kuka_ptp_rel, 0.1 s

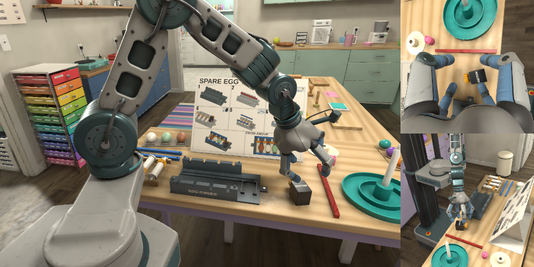R joints -20 80 23 113 -1 16 162, 464 -360 111, 25 -41 -88, -69 56 -46, 81, tips 0 -50 157, 50 0 157, 0 50 157, -50 0 157. Torso joints 581. Base. Camera -148 -249 493, 85 27 -44, 28 -96 -4

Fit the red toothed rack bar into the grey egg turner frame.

PTP_REL {A1 1.67, A2 -0.72, A3 0.72, A4 -1.51, A5 -0.44, A6 2.44, A7 -0.68}
GRIP(58.5)
SET_thumb({thumb_x 0.0, thumb_y 6.0, thumb_z 0.0})
SET_index({index_x -6.2, index_y 0.0, index_z 0.0})
SET_middle({middle_x 0.0, middle_y -6.2, middle_z 0.0})
SET_ring({ring_x 6.2, ring_y 0.0, ring_z 0.0})
